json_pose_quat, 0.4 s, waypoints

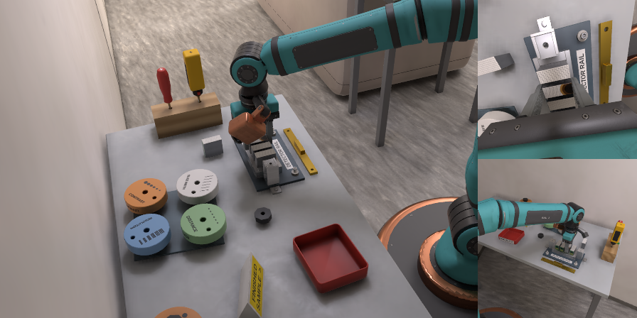R 469 -415 895, -1 0 -100, -94 33 1, 52. Camera 1033 424 1672, -40 -66 -63, -81 57 -9
{"arm": {"position": [0.469, -0.415, 0.895], "rotation": [0.001, 0.578, -0.816, -0.004], "gripper": 0.052}}

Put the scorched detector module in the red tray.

{"arm": {"position": [0.469, -0.415, 0.906], "rotation": [0.000, 0.578, -0.816, -0.002], "gripper": 0.039}}
